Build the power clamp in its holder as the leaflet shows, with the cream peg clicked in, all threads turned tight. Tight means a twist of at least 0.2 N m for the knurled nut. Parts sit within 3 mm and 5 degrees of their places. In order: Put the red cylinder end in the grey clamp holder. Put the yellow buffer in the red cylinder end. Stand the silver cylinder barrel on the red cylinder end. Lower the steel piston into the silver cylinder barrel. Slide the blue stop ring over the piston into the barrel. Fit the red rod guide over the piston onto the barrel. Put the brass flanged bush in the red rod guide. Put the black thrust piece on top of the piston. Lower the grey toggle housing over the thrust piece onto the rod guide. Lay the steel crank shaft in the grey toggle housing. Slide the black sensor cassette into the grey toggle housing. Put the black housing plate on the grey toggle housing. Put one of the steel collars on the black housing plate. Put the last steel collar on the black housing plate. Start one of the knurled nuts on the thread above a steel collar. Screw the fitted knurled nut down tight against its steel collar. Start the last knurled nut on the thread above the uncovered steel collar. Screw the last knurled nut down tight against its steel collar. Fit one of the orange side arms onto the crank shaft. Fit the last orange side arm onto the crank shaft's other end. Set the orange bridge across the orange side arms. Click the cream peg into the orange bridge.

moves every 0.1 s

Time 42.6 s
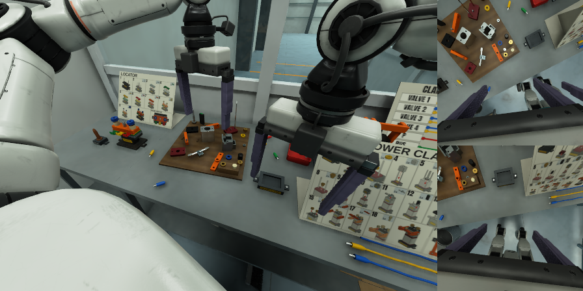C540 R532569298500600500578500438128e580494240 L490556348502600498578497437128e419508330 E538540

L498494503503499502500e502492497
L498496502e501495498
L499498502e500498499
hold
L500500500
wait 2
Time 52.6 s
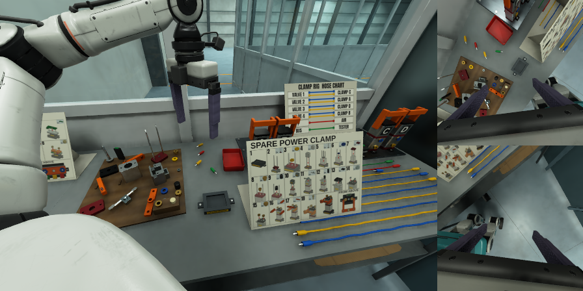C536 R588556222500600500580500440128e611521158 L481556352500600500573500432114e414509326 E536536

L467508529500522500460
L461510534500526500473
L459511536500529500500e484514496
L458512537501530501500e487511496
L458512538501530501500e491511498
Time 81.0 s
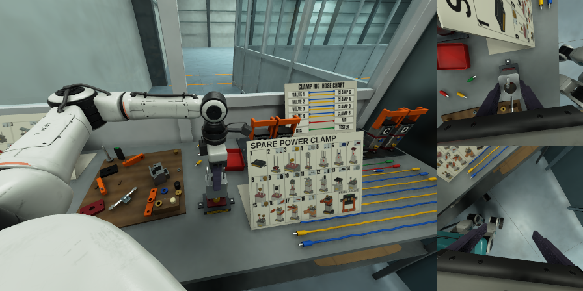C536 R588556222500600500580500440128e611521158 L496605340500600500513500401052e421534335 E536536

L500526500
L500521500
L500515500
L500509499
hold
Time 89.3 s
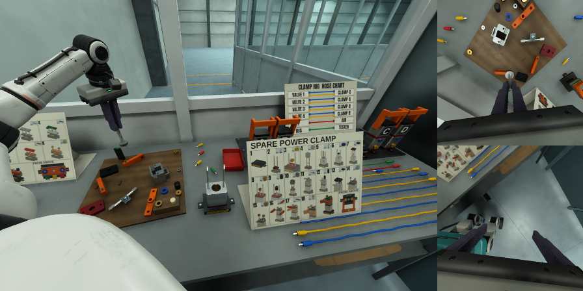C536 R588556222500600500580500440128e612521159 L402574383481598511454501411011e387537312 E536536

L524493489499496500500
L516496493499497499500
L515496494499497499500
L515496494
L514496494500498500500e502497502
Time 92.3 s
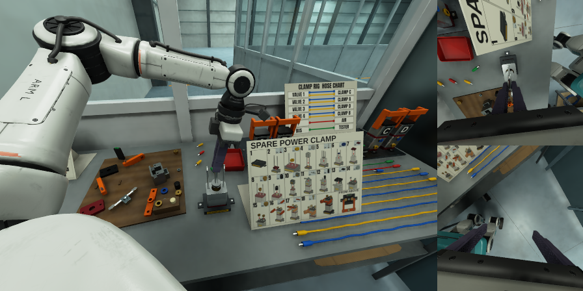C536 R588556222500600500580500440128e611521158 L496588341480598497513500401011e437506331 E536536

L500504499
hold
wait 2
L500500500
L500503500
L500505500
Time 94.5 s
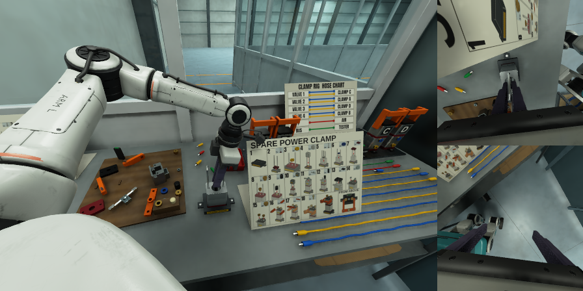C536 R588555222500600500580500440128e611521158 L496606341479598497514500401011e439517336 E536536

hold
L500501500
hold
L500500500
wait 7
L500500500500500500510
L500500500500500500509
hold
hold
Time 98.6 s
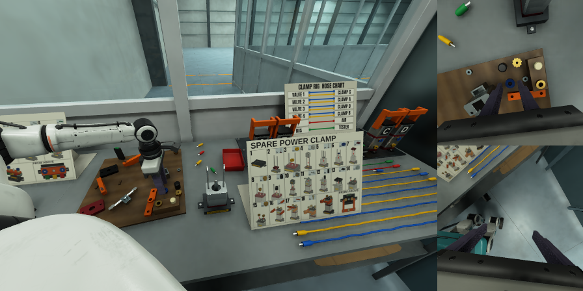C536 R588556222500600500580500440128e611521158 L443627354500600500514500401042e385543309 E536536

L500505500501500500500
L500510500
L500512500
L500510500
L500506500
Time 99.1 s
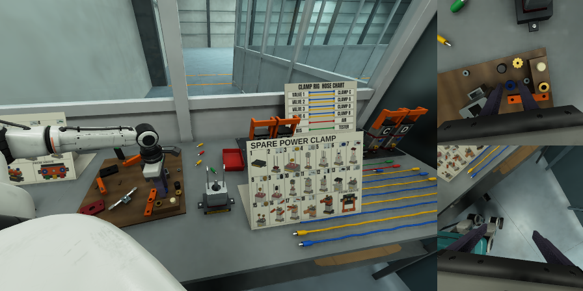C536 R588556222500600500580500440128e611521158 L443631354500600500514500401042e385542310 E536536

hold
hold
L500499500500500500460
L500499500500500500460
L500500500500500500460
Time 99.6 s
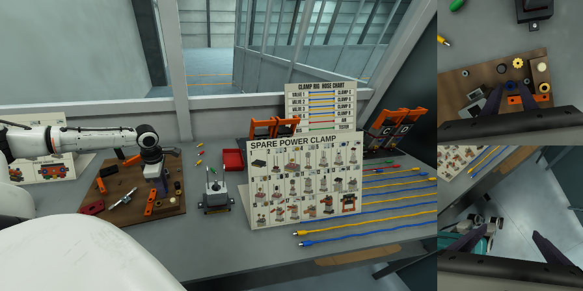C536 R588556222500600500580500440128e611521158 L443632354500600500514500401042e385542310 E536536

hold
L500500500500500500465
L500500500
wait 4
L501490500
L505478499
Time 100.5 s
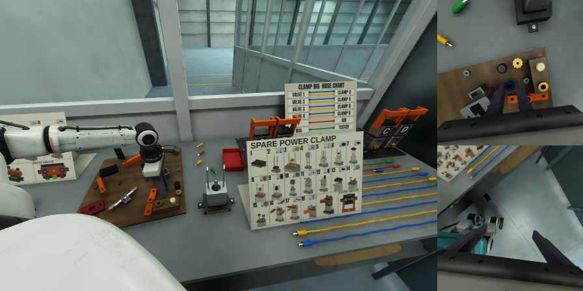C536 R588556222500600500580500440128e611521158 L443629354500600501514501401027e385542310 E536536

L516466496
L527458493
L534453493
L536452492
L537453491499499500500
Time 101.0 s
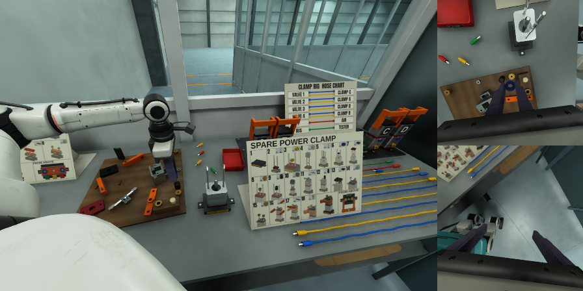C536 R588556222500600500580500440128e611521158 L459604350500600501514501401027e390537316 E536536

L539454491
L541455491
L542456491
L544459490
L545464490
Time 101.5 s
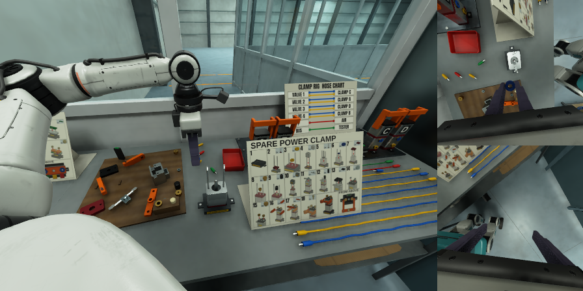C536 R588556222500600500580500440128e611521158 L483580344500600500515500401027e408523327 E536536

L544478490
L539495491
L524517494
L508535498
L500543500
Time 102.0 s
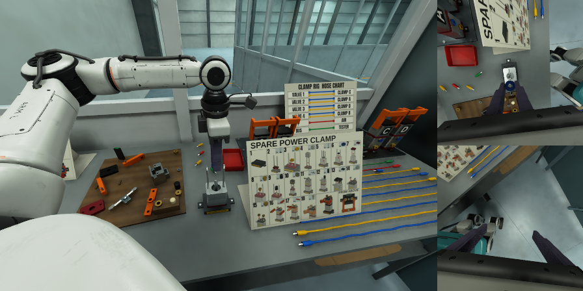C536 R588556222500600500580500440128e611521158 L496586341500600500515500401027e422519333 E536536

L499541501
L500531500
L500520500
L500510500
hold
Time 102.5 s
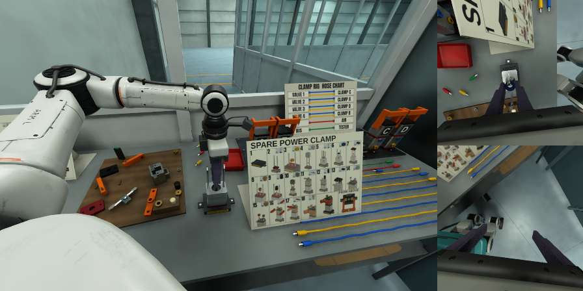C536 R588556222500600500580500440128e611521158 L497599341500600500515500401027e422525334 E536536

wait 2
L499501500
L499502500500501500500
L500503499e501498500
L500505499e501498500
L500505500
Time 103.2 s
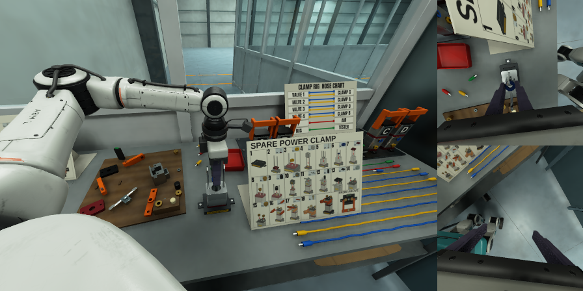C536 R588556222500600500580500440128e611521158 L496600341500600500514500401027e422525334 E536536

L500505500
L500506500
L500506500
L500506500
L500506500
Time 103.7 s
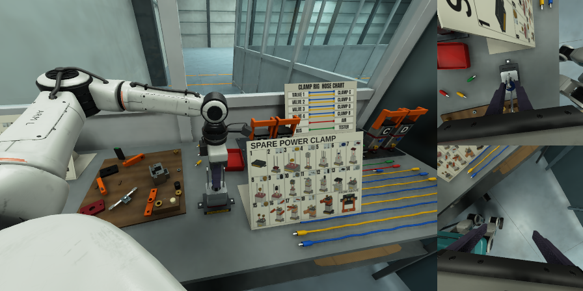C536 R588556222500600500580500440128e611521158 L496604341500600500514500401027e422526334 E536536

L500505500
L500505500
L500506500
L500506500
L500505500
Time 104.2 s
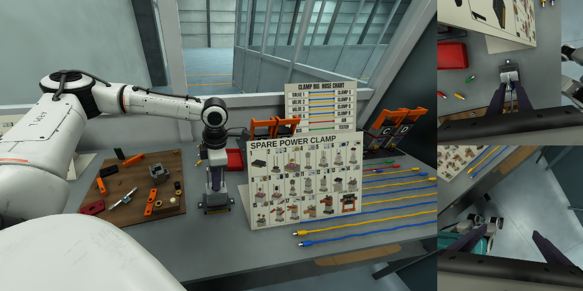C536 R588556222500600500580500440128e611521158 L496607341500600500514500401027e422527335 E536536

L500505500
L500506500
L500506500
L500504500
hold
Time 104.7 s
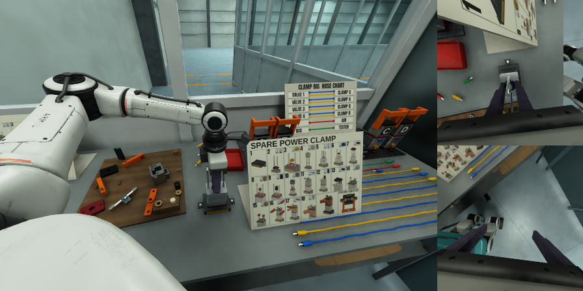C536 R588556222500600500580500440128e611521158 L496610341500600500514500401027e423528335 E536536

hold
hold
L500500500500500500510
hold
hold
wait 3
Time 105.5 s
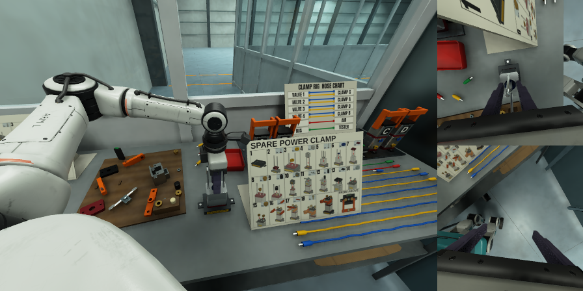C536 R588556222500600500580500440128e611521158 L496610341500600500514500401037e423528335 E536536

L500494500
L500485500
L500470500
L500455500e497481495
L497446500
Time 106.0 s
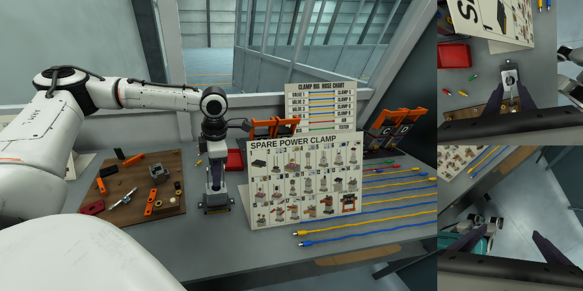C536 R588556222500600500580500440128e611521158 L496597341501600500514500401037e421523334 E536536

L492443500500499501500
L478458498499497500529
L457485497499495500500
L443506496500493501500
L440515496500493501500
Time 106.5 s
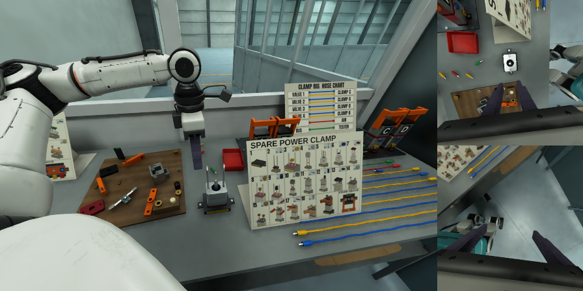C536 R588555222500600500580500440128e611521158 L479581340501600500521500402038e406524326 E536536

L441519496500493501500
L442520495499493501500
L441520495499493501500
L441521496500493501500
L442523496500493501500e472536452
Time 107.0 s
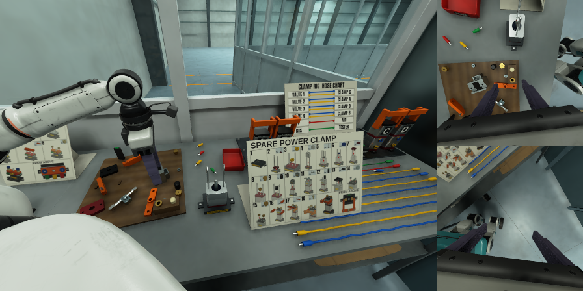C536 R588555222500600500580500440128e611521158 L447591337501600500534500406066e381544305 E536536

L443524495500493501500e476527449
L443525496500493501500e479509447
L442525496500493502500e482493448
L443525496500493501500e487493451
L443526497500493501500e492499457
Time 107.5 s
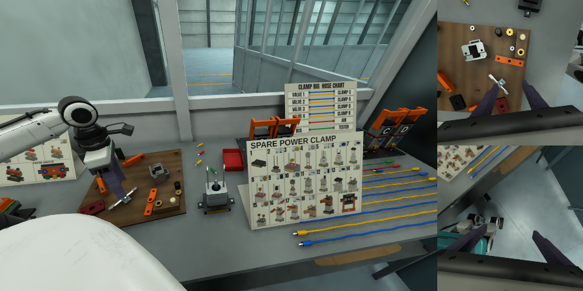C536 R588556222500600500580500440128e611521158 L415605335501600500546499411066e370549276 E536536

L444526497500493501500e496504463
L445527496500493501500e498505467
L449526496501494501500e500504475
L456525496501495501500e501505482
L469522498500496501500
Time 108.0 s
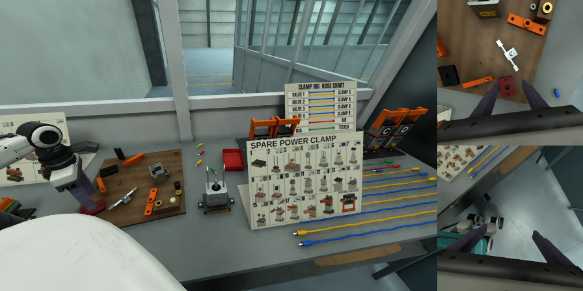C536 R588556222500600500580500440128e611521158 L387619333501600500556499417066e369552260 E536536

L485519500
L495513500500499501500
hold
L500501500
hold
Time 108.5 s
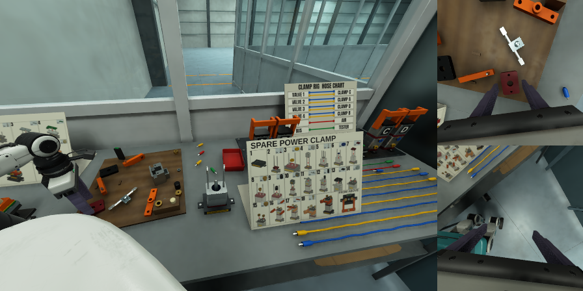C536 R588556222500600500580500440128e611521158 L383625333500600500558500419066e369552260 E536536

hold
L500507500
L500513500501500500500
L500515500
L500513500
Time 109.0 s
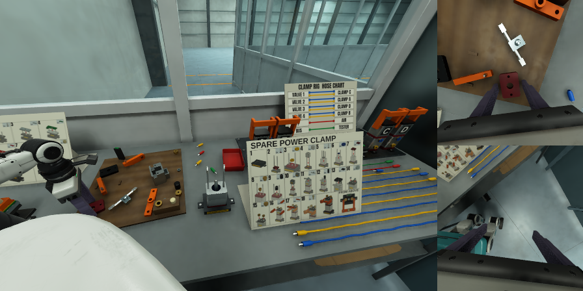C536 R588556222500600500580500440128e611521158 L383631333500600500558500419066e370552260 E536536

L500508500
hold
hold
L500499500500500500460
L500500500500500500460
L500500500500500500460
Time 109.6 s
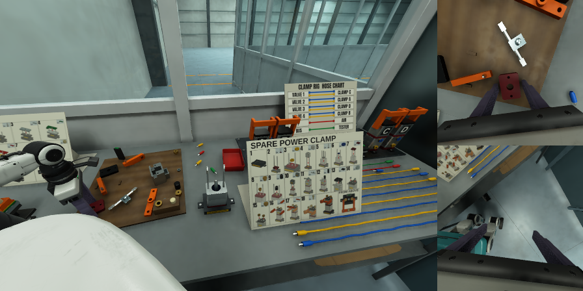C536 R588556222500600500580500440128e611521158 L383632333500600500558500419066e370553260 E536536

hold
L500500500500500500460
L500500500500500500490
L500500500500500500490
L500500500500500500490
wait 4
L500490500e500501499
L503479500499501500500
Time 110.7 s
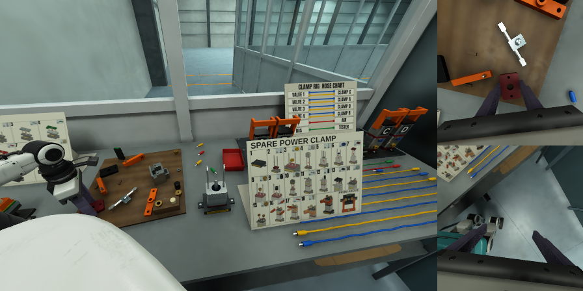C536 R588555222500600500580500440128e611521158 L383630333500600501558500419052e370553259 E536536

L516470501499502500500
L532466503500504500500e499495508
L544467504500505500500e500498517
L550470504499506499500e500497524
L552472504499507499500e501496530
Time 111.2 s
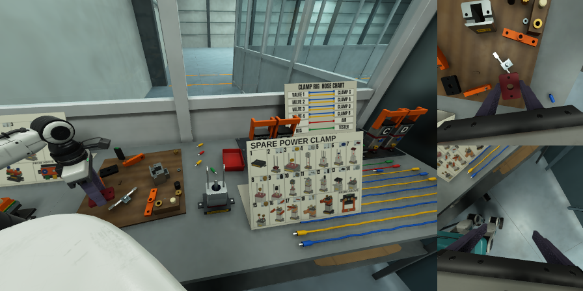C536 R588556222500600500580500440128e611521158 L401613335500600500552500414052e369550266 E536536

L553473504500507499500e504495536
L554473504500506500500e506495541
L554473504500506500500
L553474504499507499500
L554475504499507499500
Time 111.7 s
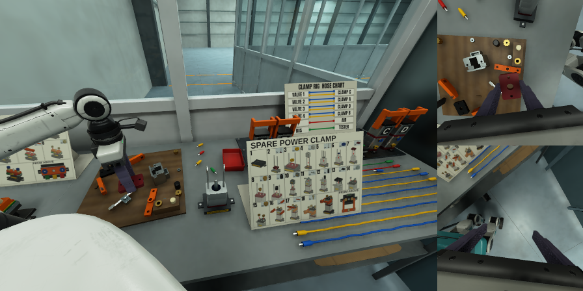C536 R588556222500600500580500440128e611521158 L430598336500600500540500408052e374546290 E536536

L555476504500507499500
L555477504500507499500
L555478505500506499500
L556479505500506499500
L556481504500507499500
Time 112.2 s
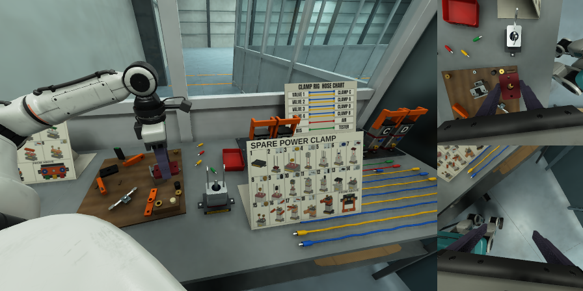C536 R588556222500600500580500440128e611521158 L461585338500600500528500404052e392536317 E536536

L556481504500507499500e545478535
L556482504500507499500
L555483504501507499500
L548492504501506499500
L538501503500505499500
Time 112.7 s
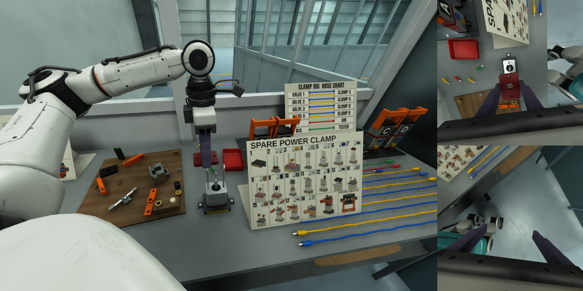C536 R588556222500600500580500440128e611521158 L491577340500600500516500401052e418526333 E536536

L520510502
L506514501
L499510500
hold
hold
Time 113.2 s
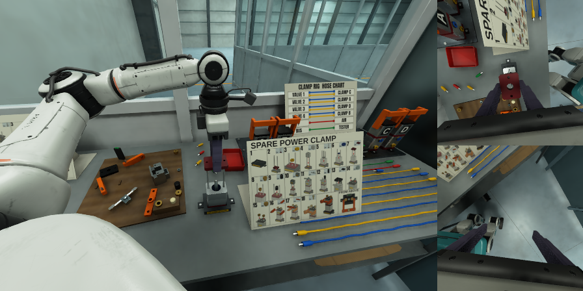C536 R588556222500600500580500440128e611521158 L496582341501600499513499401052e422527335 E536536

hold
L500500500
L500501500501500501500
L500503500
L500505500
L500505500
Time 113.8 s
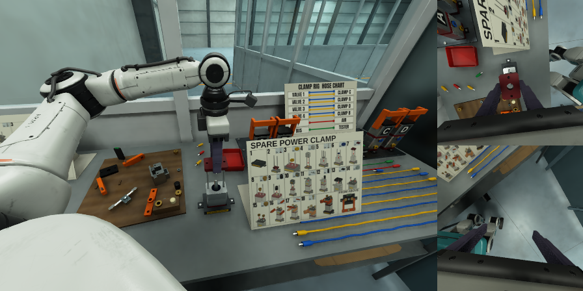C536 R588556222500600500580500440128e611521158 L496583341500600500513500401052e423527335 E536536

L500505500
L500505500
L500505500
L500503500
L500501500
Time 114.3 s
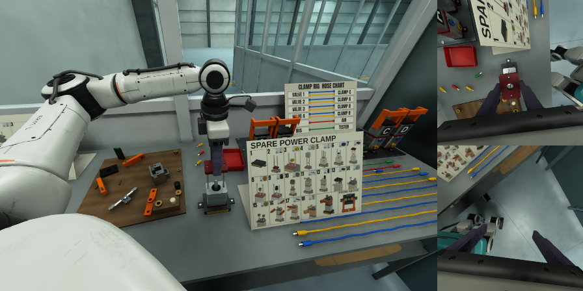C536 R588556222500600500580500440128e611521158 L496586341500600500513500401052e422528335 E536536

hold
hold
L500507500
L500516500e498504500
L500524500e497506500
L500529500500500499500e498508500
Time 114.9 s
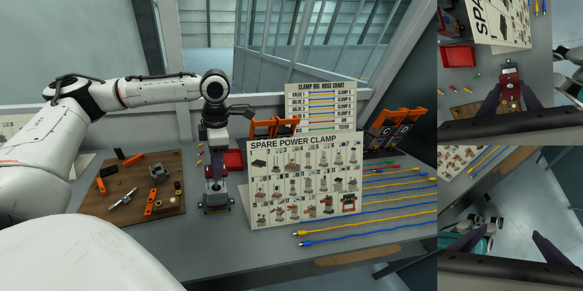C536 R588556222500600500580500440128e611521158 L496592341500600500513500401052e422530335 E536536

L500531500
L500530500
L500526500
L500520500
L500514500
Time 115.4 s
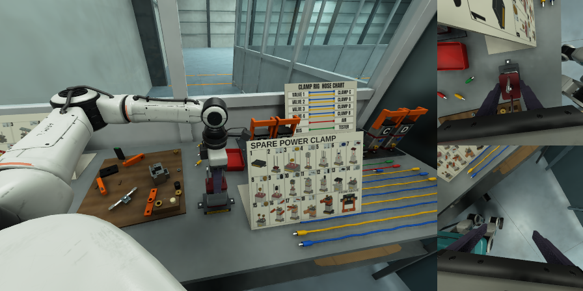C536 R588556222500600500580500440128e611521158 L496607341500600500513500401052e421536335 E536536

L500509500
L500504500
hold
hold
L500500500
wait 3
L500500500500500500510
L500500500500500500509
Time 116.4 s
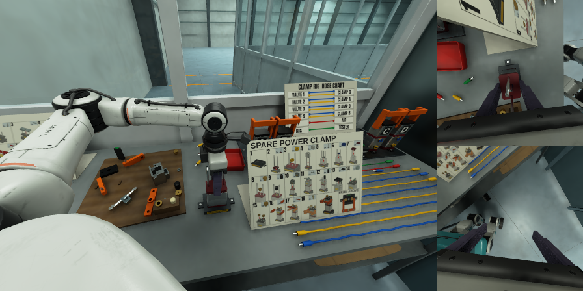C536 R588556222500600500580500440128e611521158 L496610341500600500514500401052e421536335 E536536

hold
hold
hold
L500493500
L499485500
